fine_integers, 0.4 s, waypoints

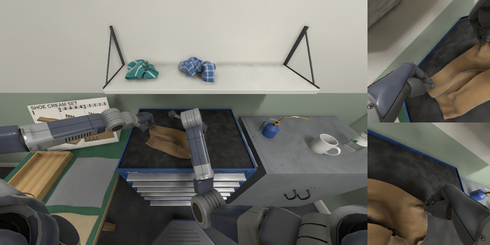R 526 -50 1021, -8 8 -99, 88 -47 -10, 0, tips 16 49 124, 22 54 127, 5 47 125, -12 47 122, -28 49 109. L 555 175 1051, 13 -12 -98, -90 40 -17, 0, tips 15 -51 123, 23 -48 125, 4 -50 127, -13 -47 122, -28 -48 110. Base. Head 0 46. Camera 115 2 1549, 70 0 -72, 0 -100 0
52554,-5017,102104,-26037,-15628,428,0,1613,4882,12400,2249,5385,12671,463,4702,12540,-1244,4662,12194,-2787,4907,10876,55450,17512,105076,-16727,25876,-2647,0,1484,-5053,12337,2309,-4782,12491,383,-5007,12706,-1280,-4731,12205,-2808,-4849,10962,0,0,0,17,7980

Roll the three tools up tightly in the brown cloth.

51472,-4791,103268,-26036,-15624,436,0,1828,7485,11098,1919,3301,11752,491,3922,12129,-1244,4734,12197,-2765,4982,10917,55459,17509,105079,-16723,25873,-2650,0,1708,-6756,11590,1997,-3631,12011,413,-4119,12260,-1278,-4767,12203,-2800,-4845,10962,23,0,0,26,7972
